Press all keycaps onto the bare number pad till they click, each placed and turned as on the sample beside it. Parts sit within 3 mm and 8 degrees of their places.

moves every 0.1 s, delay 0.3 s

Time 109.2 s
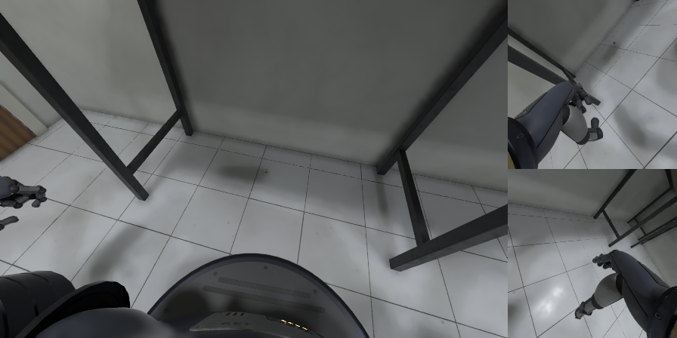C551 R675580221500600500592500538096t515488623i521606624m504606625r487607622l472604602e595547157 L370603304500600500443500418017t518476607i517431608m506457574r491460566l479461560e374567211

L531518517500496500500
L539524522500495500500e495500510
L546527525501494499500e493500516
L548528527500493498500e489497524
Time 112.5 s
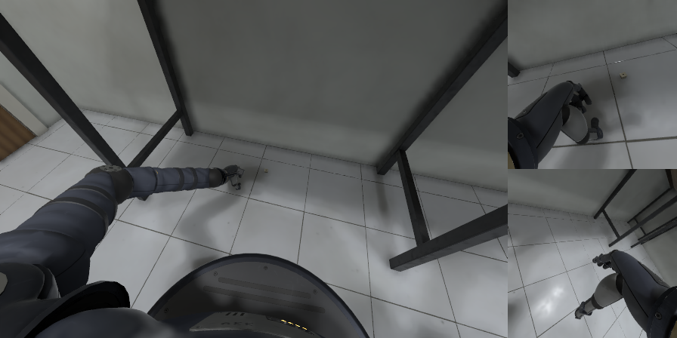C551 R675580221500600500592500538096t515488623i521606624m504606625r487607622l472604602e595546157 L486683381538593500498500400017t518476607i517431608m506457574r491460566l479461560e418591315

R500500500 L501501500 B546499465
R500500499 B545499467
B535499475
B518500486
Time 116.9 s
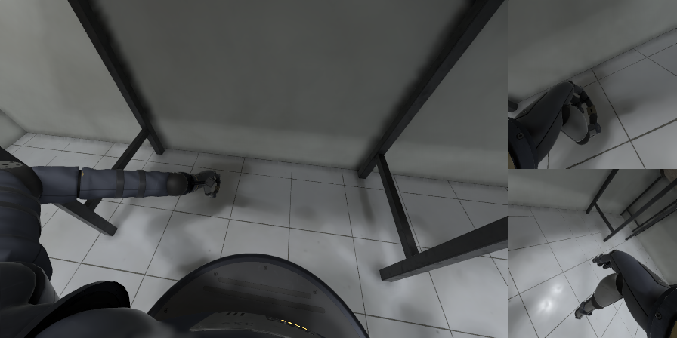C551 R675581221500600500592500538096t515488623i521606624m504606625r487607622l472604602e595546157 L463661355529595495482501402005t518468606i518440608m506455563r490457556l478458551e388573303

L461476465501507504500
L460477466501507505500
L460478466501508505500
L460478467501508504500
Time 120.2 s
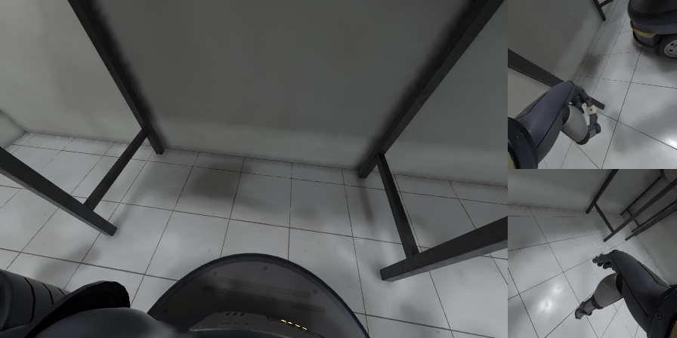C551 R675580221500600500592500538096t515488623i521606624m504606625r487607622l472604602e595546157 L341603279500600500424500435005t518468606i518440607m506455562r490457556l478458551e373546210

R500484500e500484500 L500484500e500484500
R500481500e500481500 L500481500e500481500
R500478500e500479500 L500478500e500479500
R500475500e500477500 L500475500e500478499
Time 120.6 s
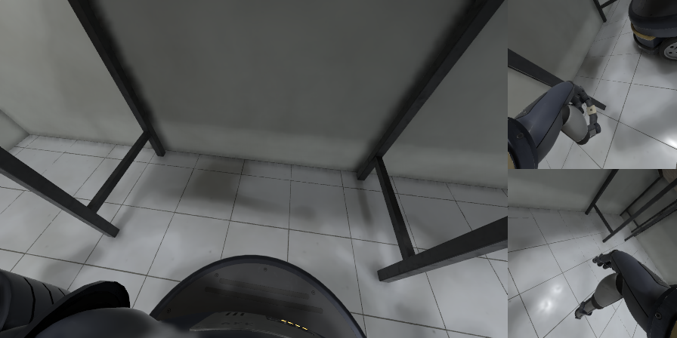C551 R676580221500600500592500538096t515488623i521606624m504606625r487607622l472604602e595547157 L340603279500600500424500435005t518468606i518440607m506455562r490457556l478458551e373547210

R500474500e500476500 L500475500e500477499
R500475500e500476500 L500475500e500477500
R500477500e500477500 L500476500e500477500
R500477500e500478500 L500477500e500477500
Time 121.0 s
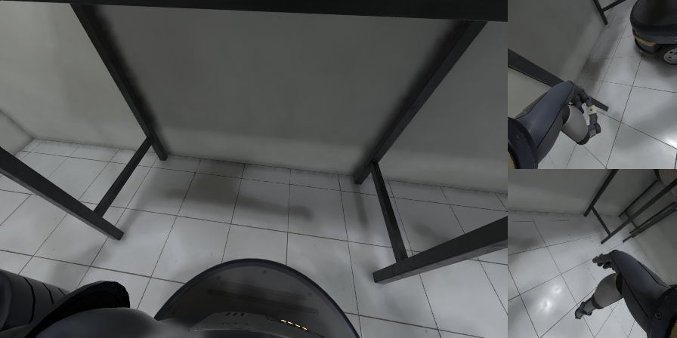C551 R675579221500600500592500538096t515488623i521606624m504606625r487607622l472604602e595546157 L340602279500600500424500435005t518468606i518440607m506455562r490457556l478458551e373546210

R500478500e500478500 L500478500e500477500
R500479500e500478500 L500479500e500478500
R500479500e500478500 L500479500e500478500
R500478500e500478500 L500478500e500478500
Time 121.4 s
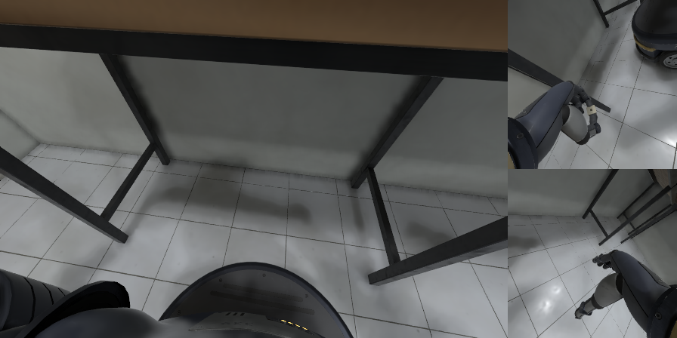C551 R675579221500600500592500538096t515488623i521606624m504606625r487607622l472604602e595547157 L340602279500600500424500435005t518468606i518440607m506455562r490457556l478458551e373547210

R500477500e500478500 L500477500e500478500
R500477500e500477500 L500477500e500478500
R500477500e500477500 L500477500e500477500
R501477500e500477500 L500477500e500477500
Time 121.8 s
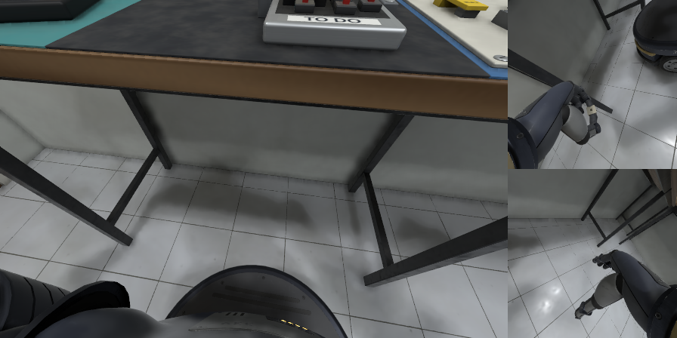C551 R675579221500600500592500538096t515488623i521606624m504606625r487607622l472604602e595547157 L340602279500600500424500435005t518468606i518440607m506455562r490457556l478458551e373547210

R501480500e500479500 L500480500e500479500
R500480500e500480500 L500480500e500480500
R500479500e500480500 L500479500e500479500
R500479500e500480500 L500479500e500479500
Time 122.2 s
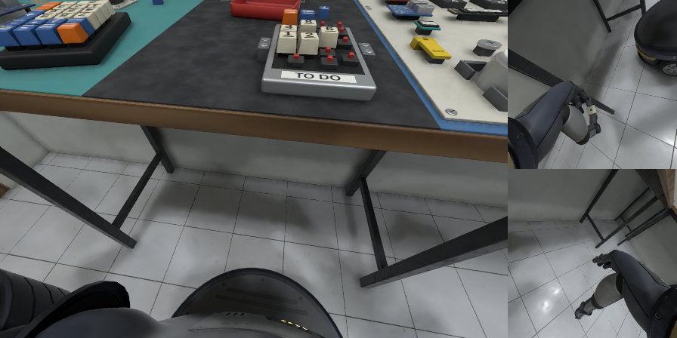C551 R676578221500600500592500538096t515488623i521606624m504606625r487607622l472604602e595546157 L340602279500600500424500435005t518468606i518440607m506455562r490457556l478458551e373547210

R500480500e500480500 L500480500e500480500
R500480500e500480500 L500480500e500481500
R500481500e500480500 L500480500e500481500
R500481500e500480500 L500481500e500480500
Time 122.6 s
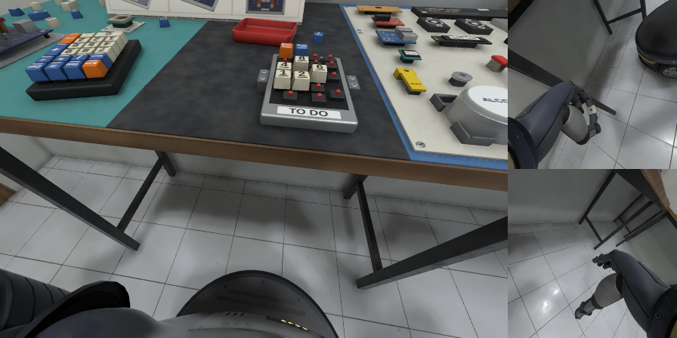C551 R676578221500600500592500538096t515488623i521606624m504606625r487607622l472604602e595546157 L340602279500600500424500435005t518468606i518440607m506455562r490457556l478458551e373547210

R500481500e500480500 L500481500e500479500
R500479500e500479500 L500479500e500479500
R500478500e500479500 L500478500e500479500
R500479500e500479500 L500479500e500479500
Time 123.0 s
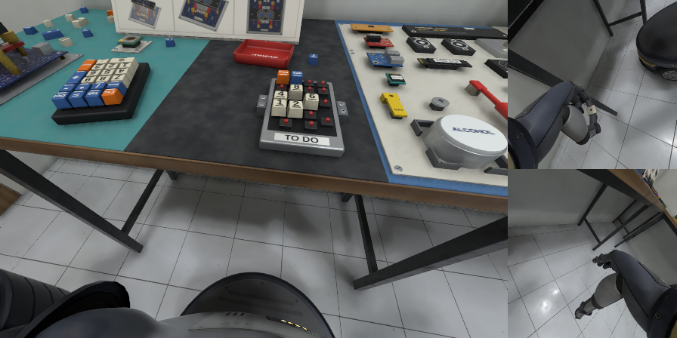C551 R676579221500600500592500538096t515488623i521606624m504606625r487607622l472604602e595547157 L340602279500600500424500435005t518468606i518440607m506455562r490457556l478458551e373547210

R500480500e500480500 L500480500e500479500
R500479500e500479500 L500480500e500479500
R500478500e500478500 L500478500e500479500
R500479500e500478500 L500478500e500479500
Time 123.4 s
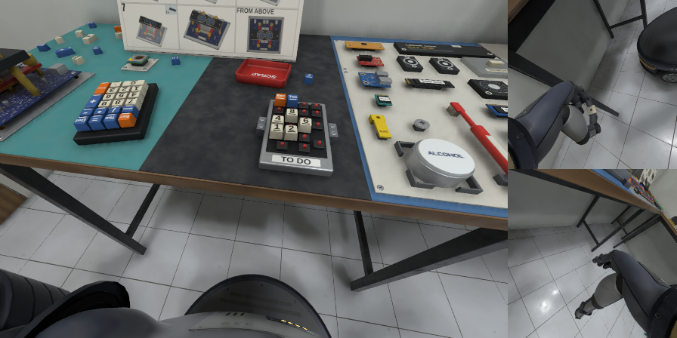C551 R676579221500600500592500538096t515488623i521606624m504606625r487607622l472604602e595547157 L340602279500600500424500435005t518468606i518440607m506455562r490457556l478458551e373547210

R500479500e500479500 L500479500e500478500
R500478500e500478500 L500478500e500478500
R500477500e500478500 L500477500e500478500
R500478500e500478500 L500478500e500478500
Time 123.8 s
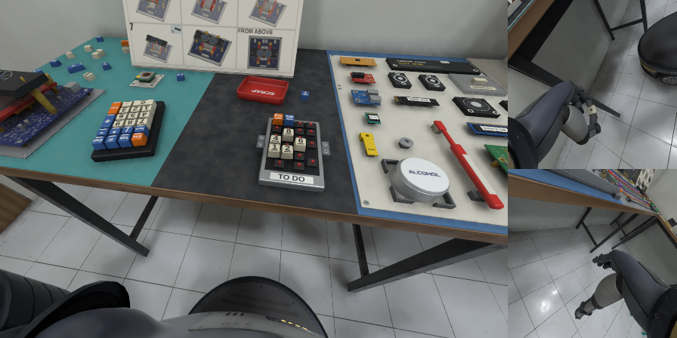C551 R676579221500600500592500538096t515488623i521606624m504606625r487607622l472604602e595547157 L340602279500600500424500435005t518468606i518440607m506455562r490457556l478458551e373547210

R500479500e500479500 L500480500e500478500
R500480500e500479500 L500480500e500479500
R500481500e500479500 L500481500e500479500
R500484500e499480500 L500484500e499479500
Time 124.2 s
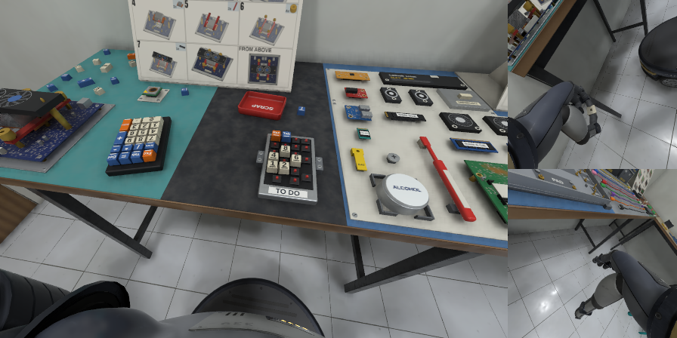C551 R676579221500600500592500538096t515488623i521606624m504606625r487607622l472604602e595547157 L340602279500600500424500435005t518468606i518440607m506455562r490457556l478458551e373547210

R500487500e500485500 L500487500e500484500
R500490500e500490500 L500490500e500491500
R500494500e500494500 L500493500e500495500
R500496500
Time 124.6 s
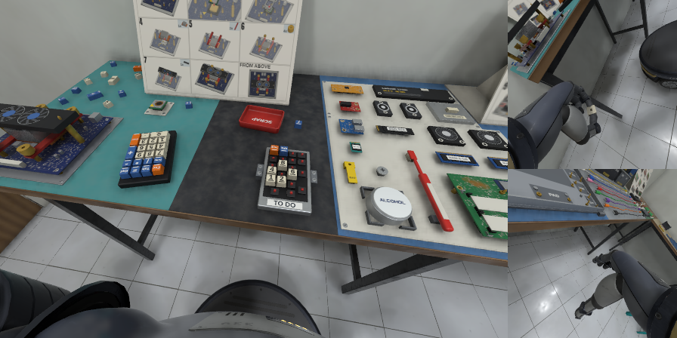C551 R676581221500600500592500538096t515488623i521606624m504606625r487607622l472604602e595547157 L340604279500600500424500435005t518468606i518440607m506455562r490457556l478458551e373547210

hold
hold
hold
R500499500 L500498500
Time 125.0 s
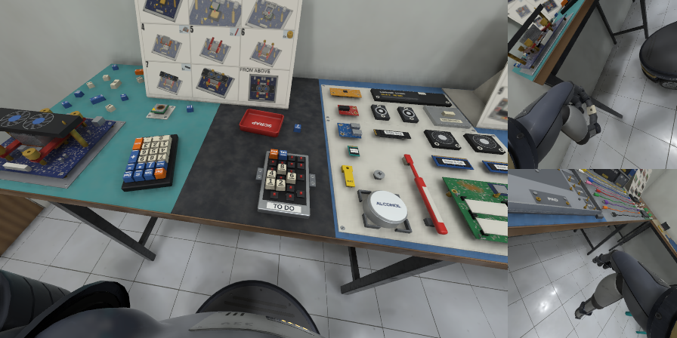C551 R676580221500600500592500538096t515488623i521606624m504606625r487607622l472604602e595546157 L340604279500600500424500435005t518468606i518440607m506455562r490457556l478458551e373546210

R500495500e500495500 L500494500e500494500
R500489500e500489500 L500489500e500488500
R500482500e500482500 L500483500e500482500
R500478500e500478500 L500478500e500479500
R500473500e500475500 L500473500e500476500
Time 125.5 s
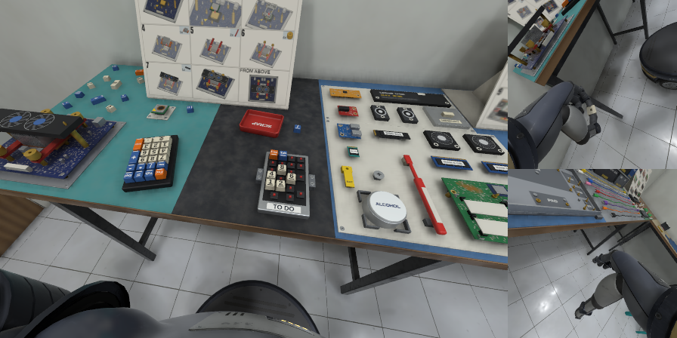C551 R676580221500600500592500538096t515488623i521606624m504606625r487607622l472604602e595547157 L340603279500600500424500435005t518468606i518440607m506455562r490457556l478458551e373547210

R500472500e501475500 L500472500e500476500
R500476500e500477500 L500476500e500477500
R500477500e500478500 L500477500e500478500
R500478500e500478500 L500478500e500478500
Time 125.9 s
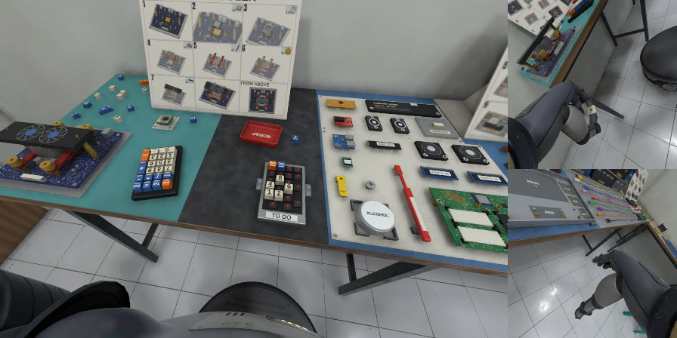C551 R675579221500600500592500538096t515488623i521606624m504606625r487607622l472604602e595547157 L340602279500600500424500435005t518468606i518440607m506455562r490457556l478458551e373547210

R500478500e500478500 L500478500e500478500
R500478500e500478500 L500478500e500478500
R500478500e500478500 L500478500e500478500
R500479500e500478500 L500479500e500478500
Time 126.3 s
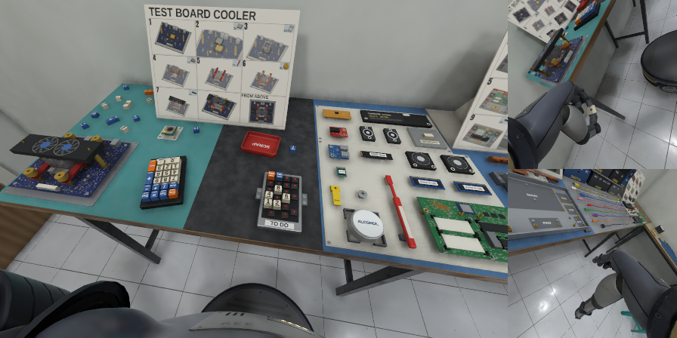C551 R675579221500600500592500538096t515488623i521606624m504606625r487607622l472604602e595547157 L340602279500600500424500435005t518468606i518440607m506455562r490457556l478458551e373547210

R500478500e500478500 L500478500e500477500
R500477500e500478500 L500477500e500477500
R500479500e500478500 L500479500e500478500
R500483500e500479500 L500483500e500479500
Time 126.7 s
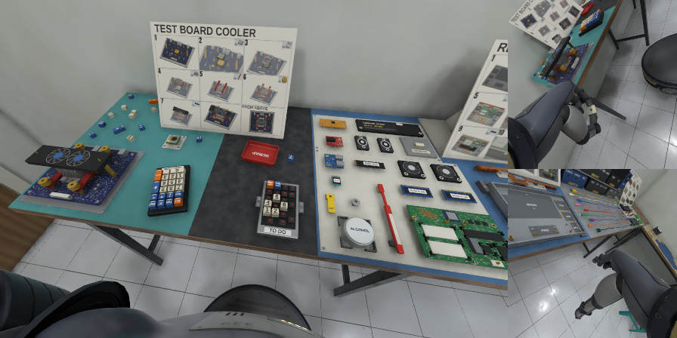C551 R675579221500600500592500538096t515488623i521606624m504606625r487607622l472604602e595547157 L340602279500600500424500435005t518468606i518440607m506455562r490457556l478458551e373547210

R500488500e500485500 L500488501e500485500
hold
L500499500
hold
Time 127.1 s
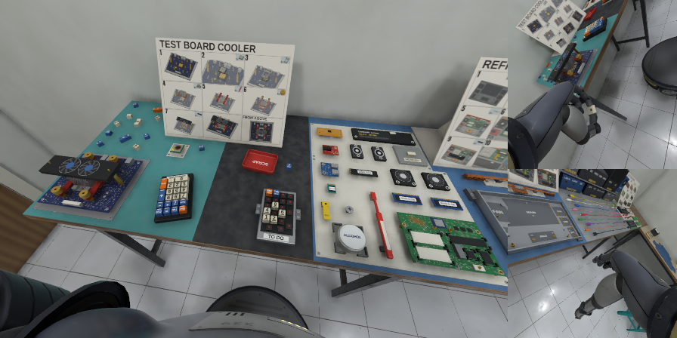C551 R675580221500600500592500538096t515488623i521606624m504606625r487607622l472604602e595547157 L340604279500600500424500435005t518468606i518440607m506455562r490457556l478458551e373547210

hold
hold
L503496503
L506493507
L509489512499499501500
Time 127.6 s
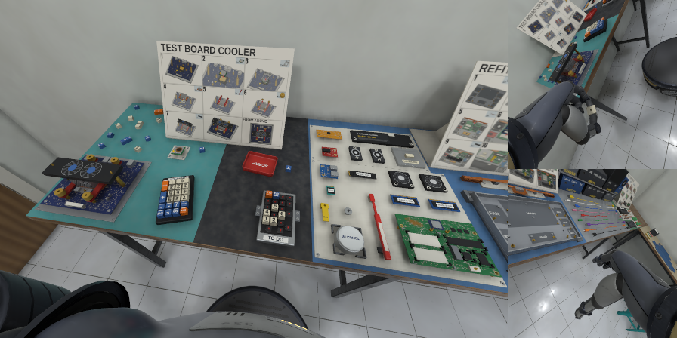C551 R675581221500600500592500538096t515488623i521606624m504606625r487607622l472604602e595547157 L340605279500600500424500435005t518468606i518440607m506455562r490457556l478458551e373547210

L513486518
L518482525500499500500
L522480530501499500500
L527481536504499503500
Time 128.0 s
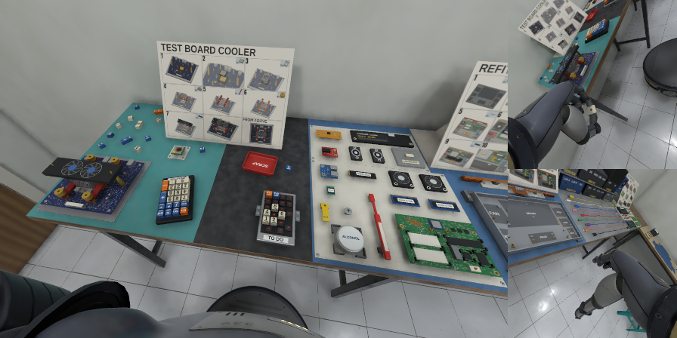C551 R675581221500600500592500538096t515488623i521606624m504606625r487607622l472604602e595547157 L343602281500600500424500435005t518468606i518440607m506455562r490457556l478458551e373546210

L532485540506499505500
L534490542507498506500
L534495543508498507500
L535498544509499507500
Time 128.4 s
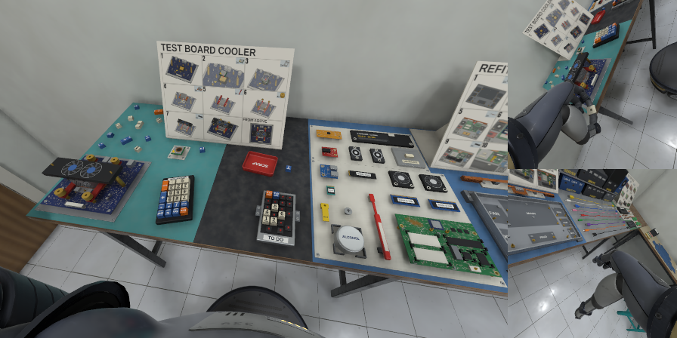C551 R675581221500600500592500538096t515488623i521606624m504606625r487607622l472604602e595547157 L352594294497600502425499434005t518468606i518440607m506455562r490457556l478458551e372544213

L535500544509499507500
L534500544508499507500
L534500544508499507500
L536501543508498507500
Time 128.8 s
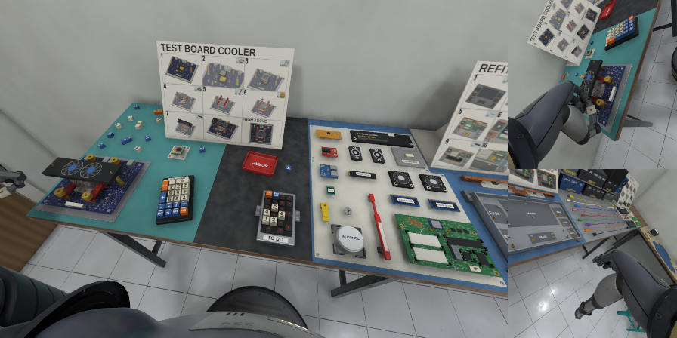C551 R675581221500600500592500538096t515488623i521606624m504606625r487607622l472604602e595547157 L366591313487598512427499432005t518468606i518440607m506455562r490457556l478458551e370543217

L538501541508498507500
L542500536508499508500
L547500529508499508500
L552501520508499507500
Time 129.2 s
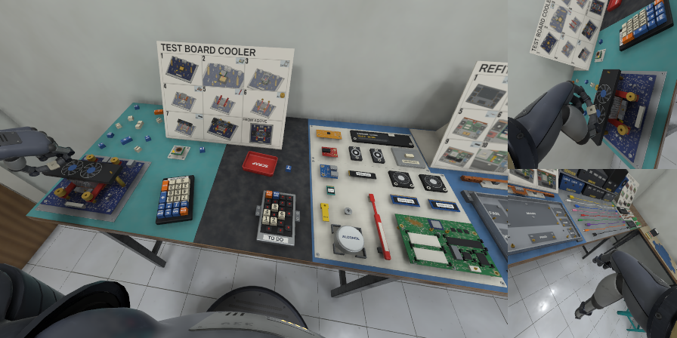C551 R675581221500600500592500538096t515488623i521606624m504606625r487607622l472604602e595547157 L381591332477595523428499430005t518468606i518440607m506455562r490457556l478458551e366541228

L555501513508498507500
L556501509508498508500
L556501508508498508500
L556500508508498507500
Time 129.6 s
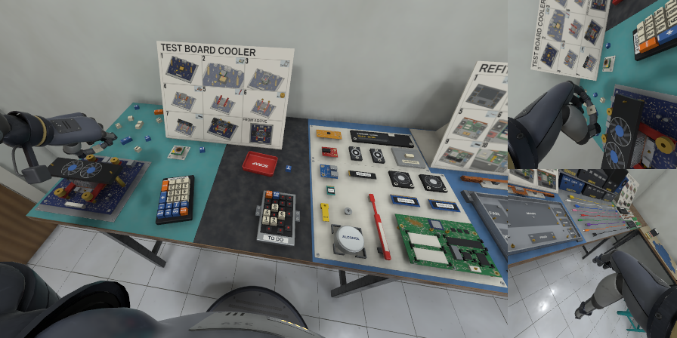C551 R675581221500600500592500538096t515488623i521606624m504606625r487607622l472604602e595547157 L401591345466588533429499429005t518468606i518440607m506455562r490457556l478458551e364541243

L556500507508499507500
L556501507507499508500
L556501507507498507500e536530576
L557500507504498505500e544525573
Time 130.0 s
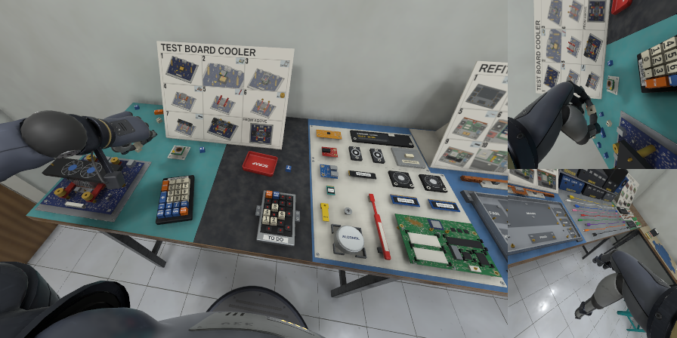C551 R675581221500600500592500538096t515488623i521606624m504606625r487607622l472604602e595547157 L428591349455578542432500427005t518468606i518440607m506455562r490457556l478458551e367552273

L556500507e550519564
L555506507500499501500e552518554
L551515506500499500500e551519542
L539528504500499500500e539521526
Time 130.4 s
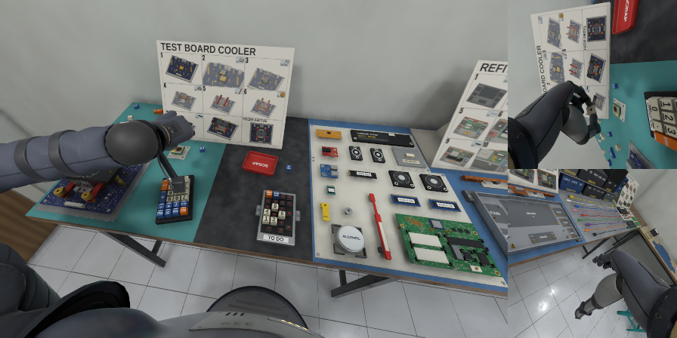C551 R675581221500600500592500538096t515488623i521606624m504606625r487607622l472604602e595547157 L449591352448571547433500426005t518468606i518440607m506455562r490457556l478458551e379560296

L524538503500499500500e525522511
L511540501e511520501
L503535500501499499500
L500527500
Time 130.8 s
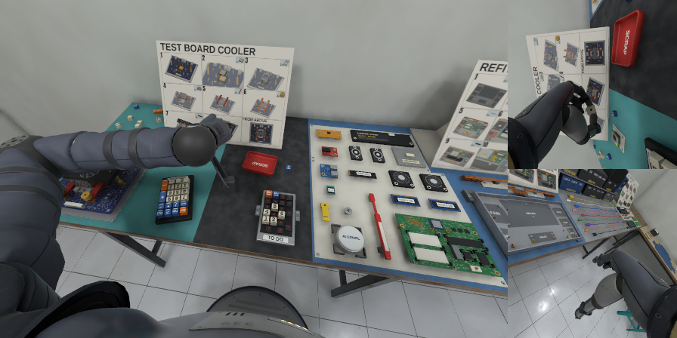C551 R675581221500600500592500538096t515488623i521606624m504606625r487607622l472604602e595547157 L470597354446571546434499424005t518468606i518440607m506455562r490457556l478458551e400569315

L500520500500500500500
L500515500
L500513500
L500509500
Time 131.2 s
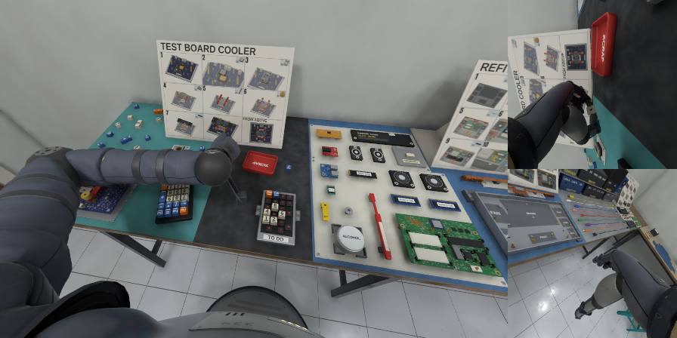C551 R675580221500600500592500538096t515488623i521606624m504606625r487607622l472604602e595547157 L473612355446571546436500423005t518468606i518440607m506455562r490457556l478458551e403576314

L500505500t500498499i501504499
Lt500499500i500501500
Lt500501500i500499500
Lt500502500i500498500
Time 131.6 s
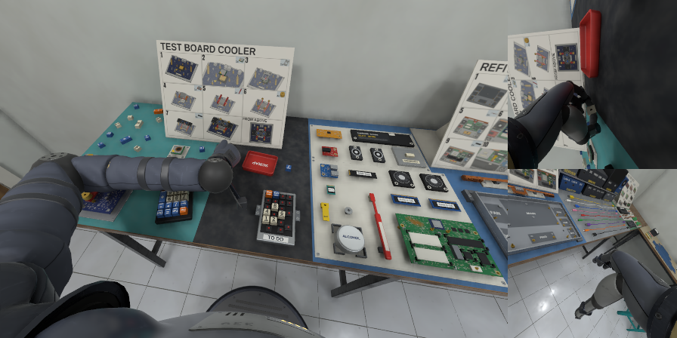C551 R675580221500600500592500538096t515488623i521606624m504606625r487607622l472604602e595547157 L473618355446570546436500424005t518468606i518440607m506455562r490457556l478458551e403579313

Lt500504501i500497499
Lt500505500i500496499
Lt500506501i499493500m500501505r500502504l500501501
Lt500504499m500502507r500501504l501503503
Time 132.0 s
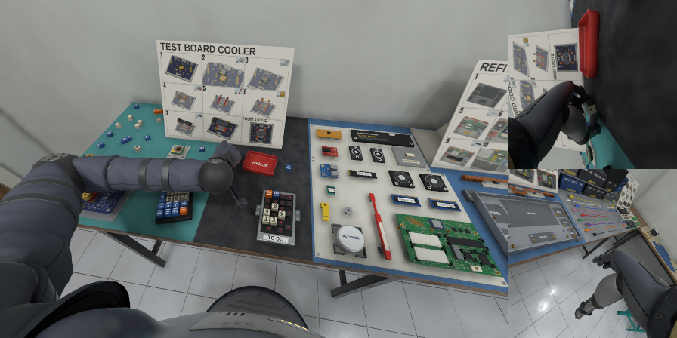C551 R675580221500600500592500538096t515488623i521606624m504606625r487607622l472604602e595547157 L473618355446571546436500424007t518469607i518439608m506455562r490457556l478458551e403579313

Lt499502499m500501508r500502507l501502505
Lm500500506
L500499500m500500504r499500503l500500502
L500494500m500500503r500500502l500500502
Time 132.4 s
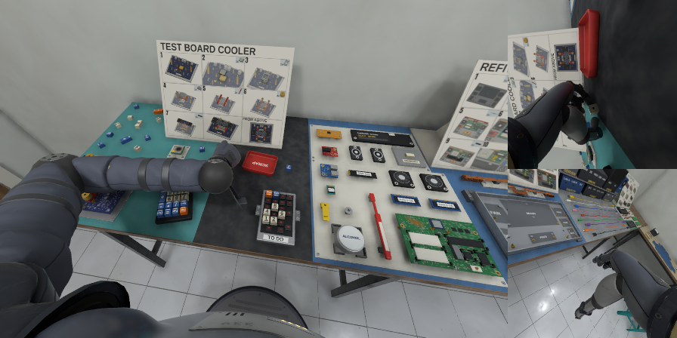C551 R675580221500600500592500538096t515488623i521606624m504606625r487607622l472604602e595547157 L473618355446571546436500424016t518475607i518432608m506456567r490458559l478460553e403579313

L500488500498500498500r500500502
L499483500491500490500l500500502
L498481501484500481500r500500502e477482490
L498481501479500475500l500500501e471480485
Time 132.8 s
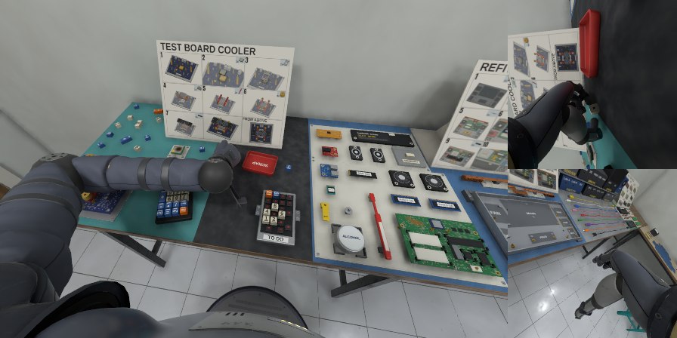C551 R675580221500600500592500538096t515488623i521606624m504606625r487607622l472604602e595547157 L473617355446571546436500424017t517476606i518431608m506457573r490459564l478461557e403579313

L498483501477500472500
L499485501476500471500
L499488501478500473500
L499493500486500483500
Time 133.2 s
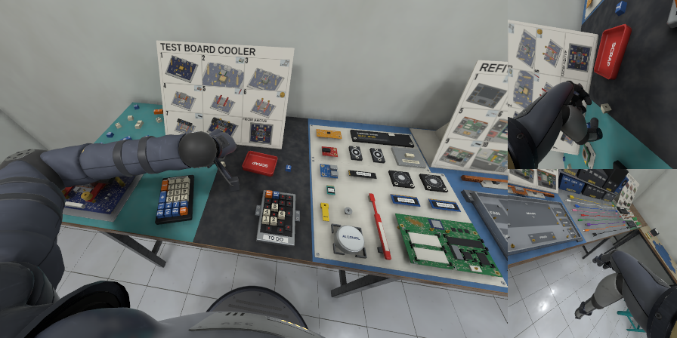C551 R675581221500600500592500538096t515488623i521606624m504606625r487607622l472604602e595547157 L473611355465589529435499424017t517476606i517431608m506456574r490459566l478461559e395572310

L500498500
hold
hold
hold
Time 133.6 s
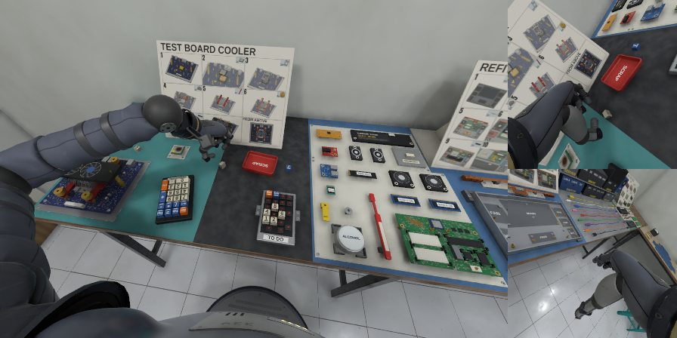C551 R675581221500600500592500538096t515488623i521606624m504606625r487607622l472604602e595547157 L474606354499600501435500424017t517476606i517431608m506456574r490459566l478461559e386569302

hold
L498502501498499497500
L497504502496498494500
L495505503492497490500
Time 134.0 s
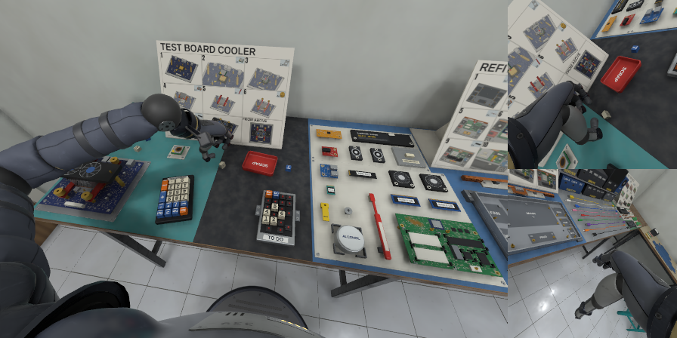C551 R675581221500600500592500538096t515488623i521606624m504606625r487607622l472604602e595547157 L475606354500600500435499424017t517476606i517431608m506456574r490459566l478461559e386569303

L495506504489497487500
L494507504488497485500
L494507504489497485500
L495507503492497489500
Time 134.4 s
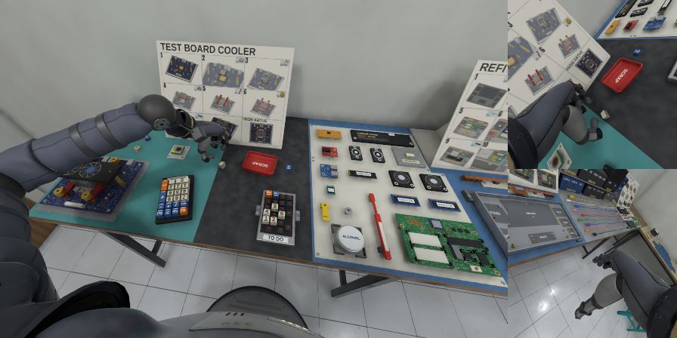C551 R675581221500600500592500538096t515488623i521606624m504606625r487607622l472604602e595547157 L474608354511599491438500422017t517476606i517431608m506456574r490459566l478461559e384569300

L496507503496497494500
hold
L499501500500499499500
L500500500
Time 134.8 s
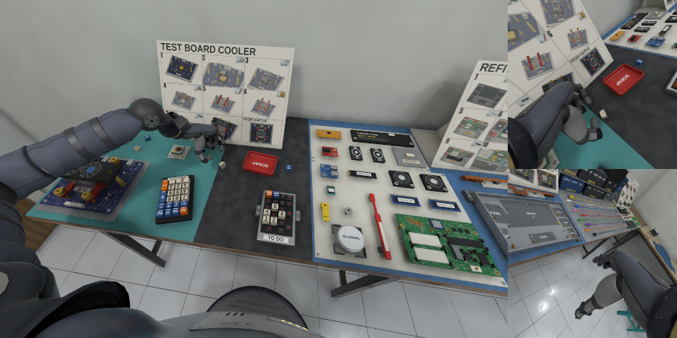C551 R675581221500600500592500538096t515488623i521606624m504606625r487607622l472604602e595547157 L472611356529593478441500419017t517476606i517431608m506456574r490459566l478461559e382571296

hold
hold
L509506494
L517512489499501500500
L514516491
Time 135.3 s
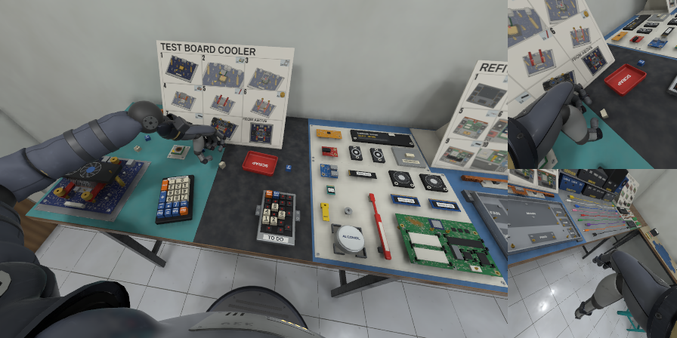C551 R675581221500600500592500538096t515488623i521606624m504606625r487607622l472604602e595547157 L472611356531593479442500418017t517476606i517431608m506456574r490459566l478461559e381571295

L505516497
L500514499
L499510500t501496500i500504500
L499506500t501495500i500505500
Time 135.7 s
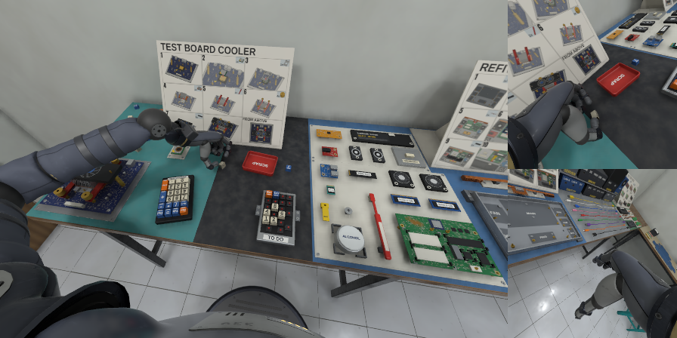C551 R675581221500600500592500538096t515488623i521606624m504606625r487607622l472604602e595547157 L477616353530593477441500419017t517476606i517431608m506456574r490459566l478461559e383574296

L500503500i500505500
Li500505500
Lt500498500i501505500
Lt500498500i501505500
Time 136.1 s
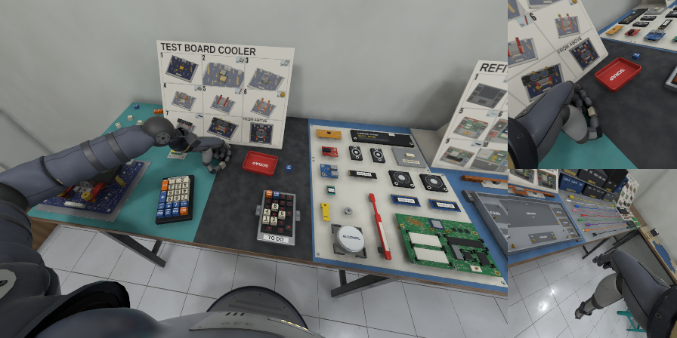C551 R675581221500600500592500538096t515488623i521606624m504606625r487607622l472604602e595547157 L477620353531592477441500419013t517473606i517434608m506456574r490459566l478461559e383576296

Lt500497500i501505500
Lt500499500i500501500
Lt500499499i500502498m500500499r500500499l501500500
Lt500497498i500504497m500500497r500500497l501499497
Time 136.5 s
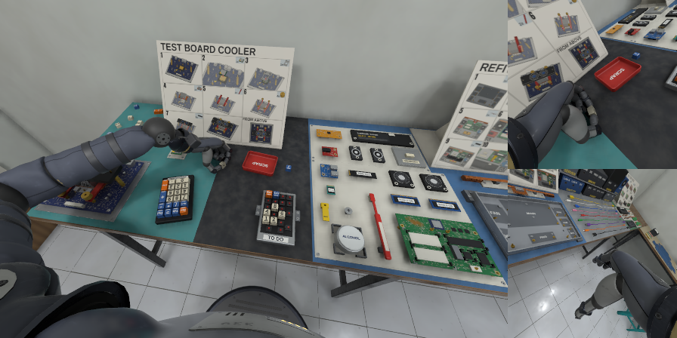C551 R675581221500600500592500538096t515488623i521606624m504606625r487607622l472604602e595547157 L477621353531593477441500419007t518470606i518440608m506456574r490459566l478461559e383576296

hold
L500499500t501496498i501505498m500500497r500500497
L500494500500500501500m500500497r500500497l500500498
L500488500502500503500t500497499m500500497r500500497l500500498
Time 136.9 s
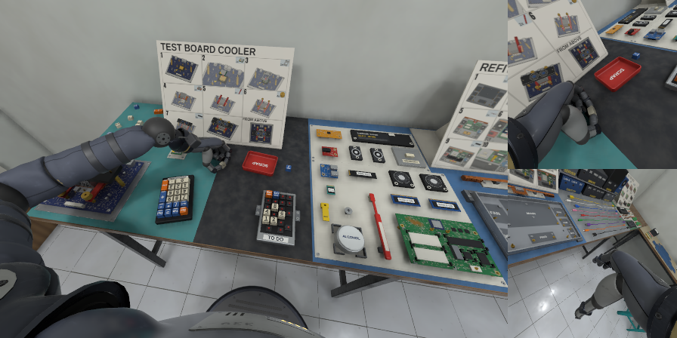C551 R675581221500600500592500538096t515488623i521606624m504606625r487607622l472604602e595547157 L477620353531593477441500419005t517469606i518441608m506456573r490459565l479461558e383576296

L501485499507500509500m500500497r500500497l500499498
L503483498512501517500e506489513
L504481498517503524500m500500497r500499497l500499498
L505478500521505528500
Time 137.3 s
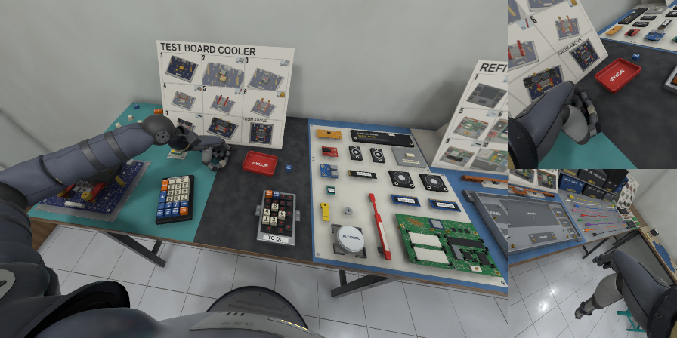C551 R675581221500600500592500538096t515488623i521606624m504606625r487607622l472604602e595547157 L477618353529593478441499419004t518468606i518440608m506456569r490459561l479460555e383575296

L504480504523505529500t500497498m500500497r500499497l500499498
L502483508524505529500
L500492512524505529500
L499502515524505528500m500499499r499499499l500500499
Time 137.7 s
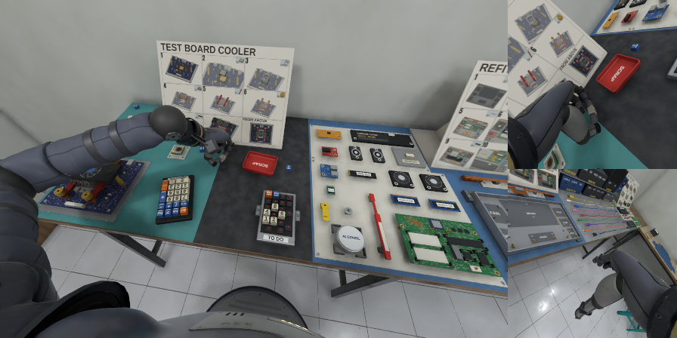C551 R675581221500600500592500538096t515488623i521606624m504606625r487607622l472604602e595547157 L477610353497600502438499421004t518468606i518440608m506456566r490459558l478459553e388571304

L499514514520505522500e518504512
L499521510514506515500e509507504
L499522505508506508500
L499521500503505503500
